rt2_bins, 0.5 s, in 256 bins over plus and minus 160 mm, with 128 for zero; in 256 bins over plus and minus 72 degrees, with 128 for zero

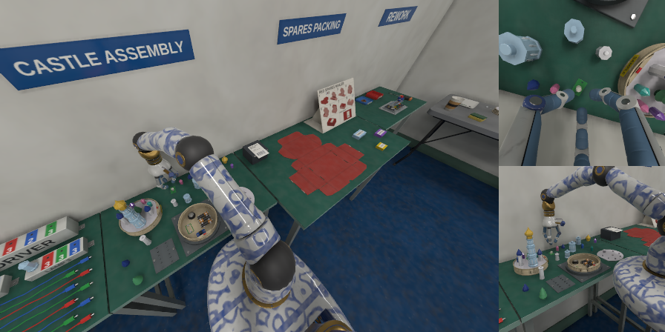R 641 154 87, -1 0 -100, 17 99 0, 27, tips 0 -22 147, 19 11 147, -18 11 146. Base. Camera 6 106 739, 56 -39 -73, -57 -82 0

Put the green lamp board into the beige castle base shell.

0 138 129 125 128 128 129 205 128 128 128 128 128 128 128 128 128 128 128 128
